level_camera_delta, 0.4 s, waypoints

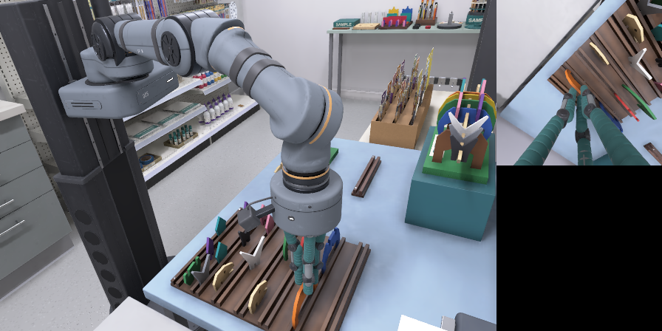R 55 459 403, 0 100 0, -86 0 52, 11. Base. Camera 1342, -5 49 87, 100 9 0

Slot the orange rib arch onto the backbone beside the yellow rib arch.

R501463502500500500489 B500500500
